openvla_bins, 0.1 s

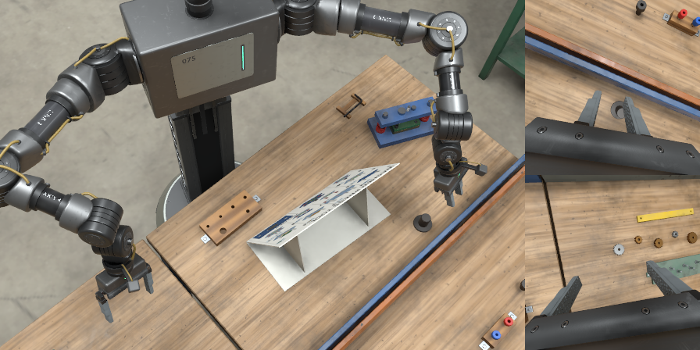R -324 310 1438, 5 80 60, -69 46 -56, 110. L 555 63 1703, 33 66 68, -61 70 -38, 38. Base. Camera 1679, 1 -48 -88

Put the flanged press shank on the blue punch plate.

128 128 128 128 128 128 255 128 127 128 128 128 128 88 131 128 127
